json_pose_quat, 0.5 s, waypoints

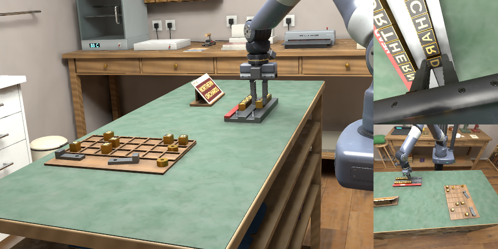R 483 -322 904, -1 0 -100, -100 -9 1, 23. Base. Camera 13 1096 1243, 45 -86 -26, -89 -45 -6
{"arm": {"position": [0.483, -0.322, 0.904], "rotation": [0.003, 0.738, -0.675, -0.003], "gripper": 0.023}, "base": [0.000, 0.000, 0.000]}

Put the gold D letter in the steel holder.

{"arm": {"position": [0.484, -0.323, 0.898], "rotation": [0.003, 0.738, -0.675, -0.002], "gripper": 0.000}}
